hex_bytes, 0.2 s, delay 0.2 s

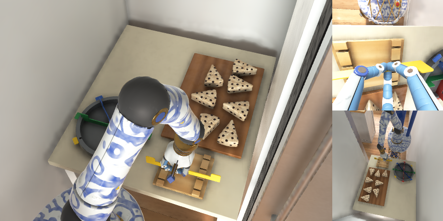R -11 1107 559, -20 98 7, -64 -18 75, 0, tips 0 -7 145, 5 2 145, -8 5 146. Base. Camera 1167, -2 82 58, 100 3 0

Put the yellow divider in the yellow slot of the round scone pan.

87EA3A7BA82E85669ABAE800800800800800800800800800800800800
